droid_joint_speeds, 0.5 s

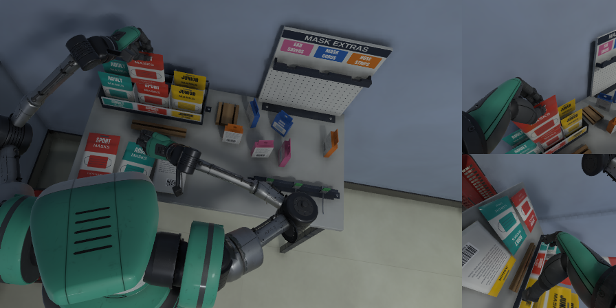R joints 73 54 -77 134 50 -52 -15, 426 -24 927, 58 -1 -82, 2 100 0, 96, tips 15 -18 119, 21 110 122, 4 112 122, -13 112 118, -28 109 99. L joints 83 30 -43 100 56 -80 50, 589 39 1175, 18 -42 -89, -96 13 -26, 0, tips 16 -40 124, 21 -53 125, 4 -50 125, -12 -47 121, -27 -49 110. Torso joints 232. Base. Camera -65 -170 2043, 41 -7 -91, 12 -98 13

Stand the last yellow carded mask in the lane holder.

[0.01, 0.01, 0.02, -0.30, 0.95, -0.09, -0.37, 0.00, 0.000, 0.000, 0.000, 0.000, 0.000, 0.000, 0.000, 0.000, 0.000, 0.000, 0.000, 0.000, 0.000, 0.000, 0.000, 0.03, -0.26, -0.07, -0.70, 0.03, 0.19, -0.35, 1.00, 0.000, 0.000, 0.000, 0.000, 0.000, 0.000, 0.000, 0.000, 0.000, 0.000, 0.000, 0.000, 0.000, 0.000, 0.000, 0.000, 0.000, 0.000, 0.000]
